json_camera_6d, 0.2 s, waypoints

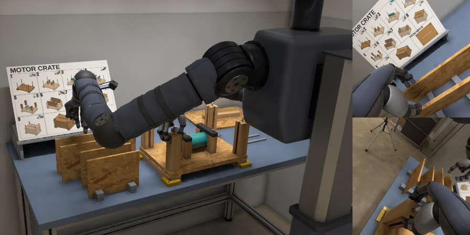R -12 76 1421, -3 94 33, -88 13 -46, 27, tips 15 25 123, 24 68 125, 6 68 124, -10 43 56, -22 42 51. L -334 33 1421, -4 94 34, 48 32 -82, 43, tips 15 -17 125, 24 -75 126, 6 -75 125, -10 -40 66, -21 -39 60. Base. Camera 737, 4 -94 -35
{"right": {"position": [-0.012, 0.076, 1.421], "rotation": [0.473, 0.302, -0.828, -0.880, 0.132, -0.455], "gripper": 0.027, "thumb": [0.015, 0.025, 0.123], "index": [0.024, 0.068, 0.125], "middle": [0.006, 0.068, 0.124], "ring": [-0.010, 0.043, 0.056], "little": [-0.022, 0.042, 0.051]}, "left": {"position": [-0.334, 0.033, 1.421], "rotation": [0.876, -0.135, 0.462, 0.480, 0.318, -0.818], "gripper": 0.043, "thumb": [0.015, -0.017, 0.125], "index": [0.024, -0.075, 0.126], "middle": [0.006, -0.075, 0.125], "ring": [-0.010, -0.040, 0.066], "little": [-0.021, -0.039, 0.060]}, "base": [0.000, 0.000, 0.000]}

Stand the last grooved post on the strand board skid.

{"right": {"position": [-0.012, 0.077, 1.422], "rotation": [0.480, 0.301, -0.824, -0.876, 0.127, -0.464], "gripper": 0.031, "thumb": [0.015, 0.023, 0.123], "index": [0.024, 0.070, 0.125], "middle": [0.007, 0.071, 0.124], "ring": [-0.010, 0.043, 0.056], "little": [-0.021, 0.041, 0.051]}, "left": {"position": [-0.323, 0.029, 1.460], "rotation": [0.879, -0.128, 0.459, 0.475, 0.320, -0.820], "gripper": 0.033, "thumb": [0.015, -0.023, 0.125], "index": [0.024, -0.071, 0.126], "middle": [0.006, -0.072, 0.125], "ring": [-0.010, -0.040, 0.066], "little": [-0.021, -0.039, 0.060]}, "base": [0.000, 0.000, 0.000]}
